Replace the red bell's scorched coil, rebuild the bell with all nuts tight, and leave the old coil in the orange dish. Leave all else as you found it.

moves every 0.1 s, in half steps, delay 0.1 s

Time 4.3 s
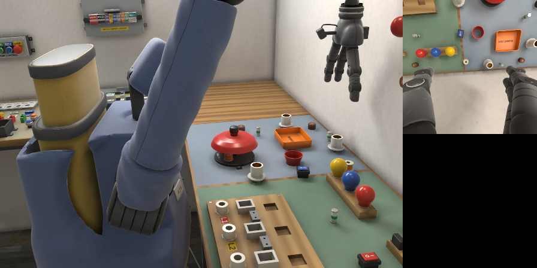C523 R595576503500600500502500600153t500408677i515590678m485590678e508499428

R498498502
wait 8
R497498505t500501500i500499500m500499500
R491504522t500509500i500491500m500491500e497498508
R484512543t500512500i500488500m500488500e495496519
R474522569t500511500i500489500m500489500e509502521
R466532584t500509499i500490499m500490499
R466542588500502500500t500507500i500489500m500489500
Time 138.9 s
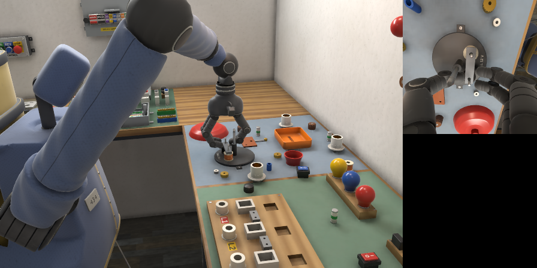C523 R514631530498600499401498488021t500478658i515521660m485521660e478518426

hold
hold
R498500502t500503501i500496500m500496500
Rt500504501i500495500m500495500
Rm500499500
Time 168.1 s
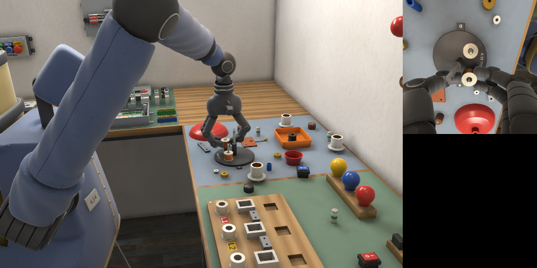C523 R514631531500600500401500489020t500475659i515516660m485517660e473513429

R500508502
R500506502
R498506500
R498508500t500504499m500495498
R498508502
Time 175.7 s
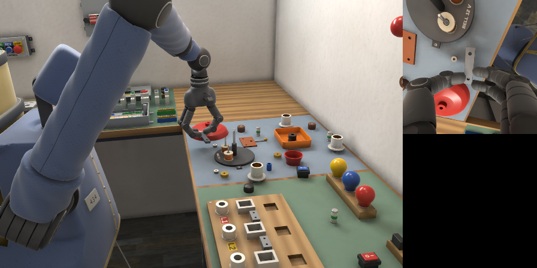C523 R495627549498600499407498463011t500481659i515514660m485514659e467510442

R549458450500524498500
R560480441500528498500
R560492439500526498500
R551502448498520498500
R537506464498516498500t500518488i500487493m500487493
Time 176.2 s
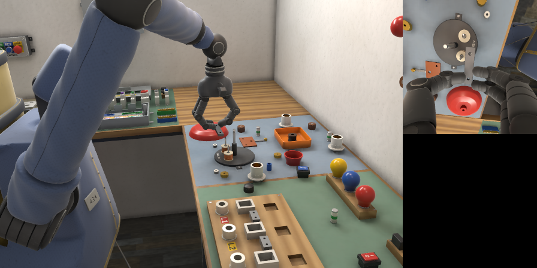C523 R508618535499600501402499481011t500481659i515514660m485514659e465508430

R521514481
R509518491
R502514498
R498506502500500498500
hold
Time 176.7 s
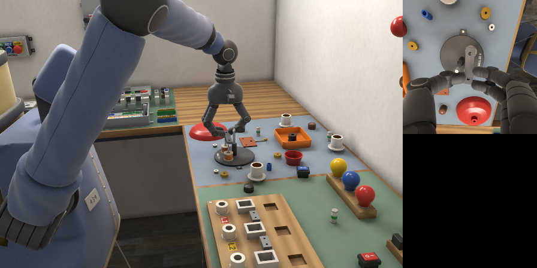C523 R514621529499600500401499488011t500481659i515514660m485514659e468510427

hold
hold
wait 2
R496498503498500498500
R496498503497500496500e488492514
R494500503495500495500e484490514
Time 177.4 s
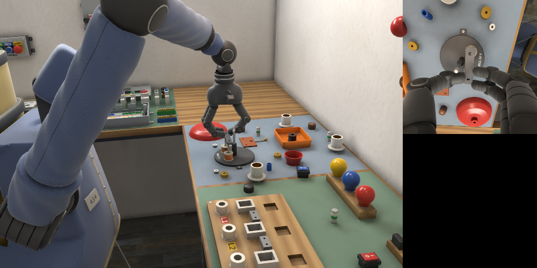C523 R514622530501600499401501488011t500481659i515514660m485514659e468510428

R494500501495500493500
hold
R496500503
R498502502
R498502502500498498500
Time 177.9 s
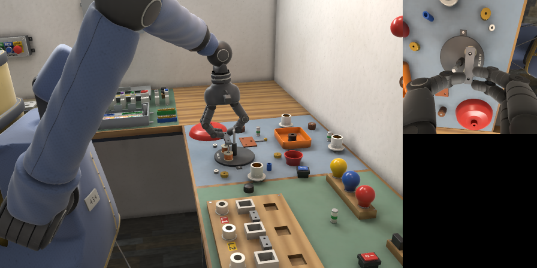C523 R513622530504600497401504488011t500481659i515514660m485514659e465508430

R498502502
R498502502
R498504502
R498508500
R498510500
